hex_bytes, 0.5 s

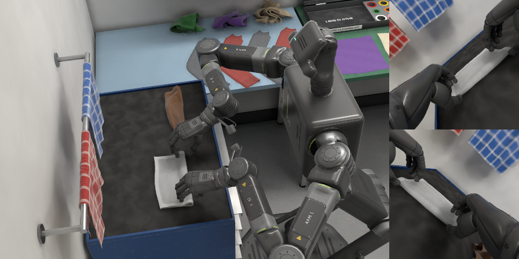R -117 1285 1139, -32 93 -16, -87 -36 -34, 33, tips 15 23 124, 21 70 125, 4 71 125, -13 71 122, -27 72 110. L -94 1287 970, -36 93 7, 93 36 -8, 33, tips 15 -23 125, 21 -71 125, 4 -70 126, -13 -71 122, -28 -73 109. Base. Camera 2286, -4 72 70, 100 6 0

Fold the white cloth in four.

81F7B47C9878816806AA680080080080080080080080080080080080080080080081C8467C27707F27FBA7F800800800800800800800800800800800800800800800800800800
